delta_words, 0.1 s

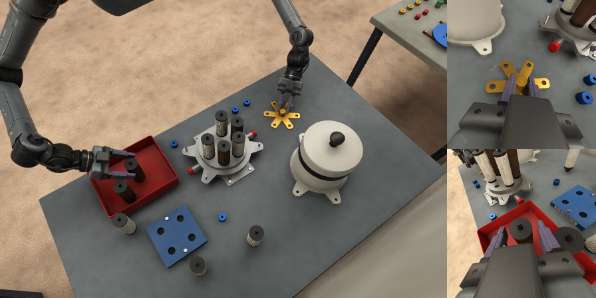R -315 874 414, 84 52 12, 14 0 -99, 64. L 235 964 704, -25 57 -78, -95 0 31, 25. Base. Camera 994, -1 88 48, 100 1 0

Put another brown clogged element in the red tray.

R right 0 tipaway 0 open 2 L down 1 tipaway 0 close 25 B500500500
